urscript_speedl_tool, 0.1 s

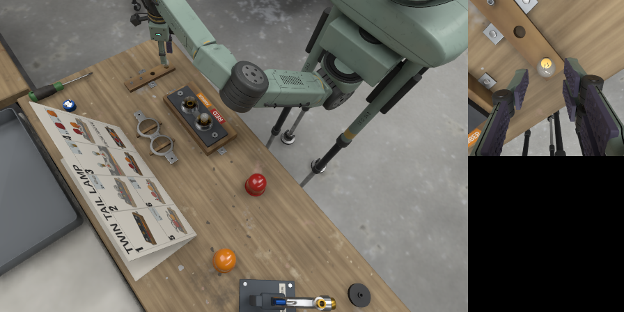R -143 776 723, 0 100 0, 3 0 100, 39. Camera 1714, 10 90 42, 99 -11 0

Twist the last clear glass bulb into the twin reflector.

speedl(in_tool([-0.002, 0.002, 0.099, 0.00, 0.00, 0.00]), a=5)
rq_move(175)
